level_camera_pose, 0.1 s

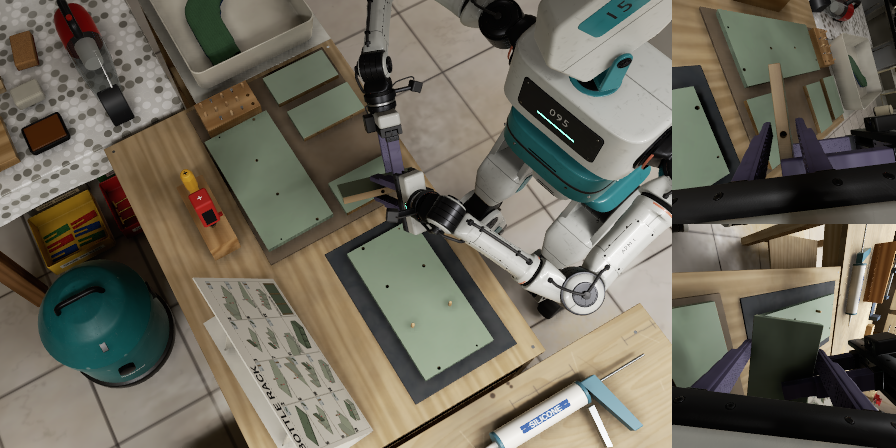R 65 1474 734, 17 71 -69, 17 -71 -69, 94. L 27 1465 709, -49 67 56, -18 -70 69, 36. Base. Camera 1628, -4 92 39, 100 5 0
R516868434517571431517429431094 L507866427451567556482430569036 B500500500

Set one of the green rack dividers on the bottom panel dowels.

R516868434517571431517429431084 L507866427451567556482430569000
